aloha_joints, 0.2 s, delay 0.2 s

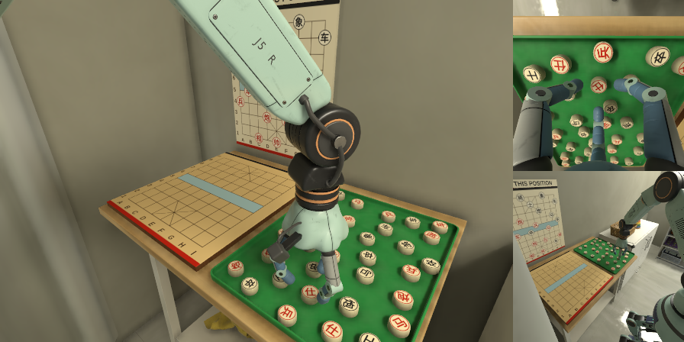R joints 35 29 104 10 39 -93, 376 -285 48, 0 0 -100, 64 77 0, 53, tips 0 -34 146, 30 17 147, -30 17 147. Torso joints 189. Base. Camera 36 -404 413, 76 49 -43, 52 -85 -4
[0.617, 0.506, 1.815, 0.176, 0.677, -1.623, 0.37, 0.000, -0.034, 0.146, 0.030, 0.017, 0.147, -0.030, 0.017, 0.147, 0.189, 0.000, 0.000, 0.000]

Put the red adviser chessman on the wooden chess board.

[0.614, 0.535, 1.822, 0.183, 0.642, -1.630, 0.30, 0.000, -0.030, 0.146, 0.025, 0.014, 0.147, -0.025, 0.014, 0.147, 0.189, 0.000, 0.000, 0.000]
